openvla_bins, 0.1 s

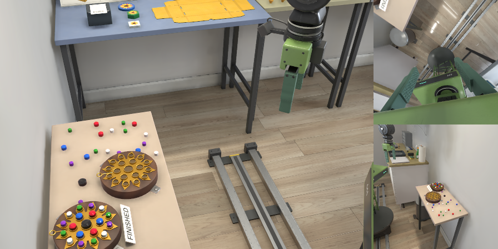R 220 -61 834, 0 78 62, 44 -56 70, 85. Camera 839, 0 -78 -63

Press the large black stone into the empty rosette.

117 131 133 128 123 124 127
